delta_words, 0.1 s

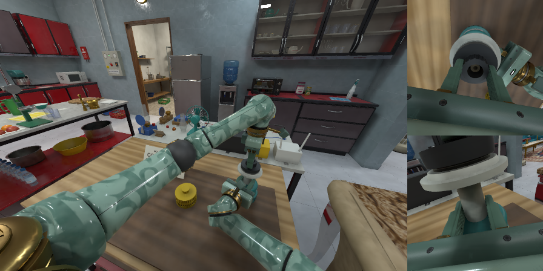R 189 434 421, 65 5 76, 76 0 -65, 33. L 184 337 418, 1 100 -1, -46 0 -89, 39. Base. Head 35 28. Camera 529, 0 47 88, 100 0 0

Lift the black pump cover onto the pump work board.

R down 4 tipnear 1 tipleft 1 close 10 L down 1 away 1 tipaway 0 close 34 B500500500 E500501
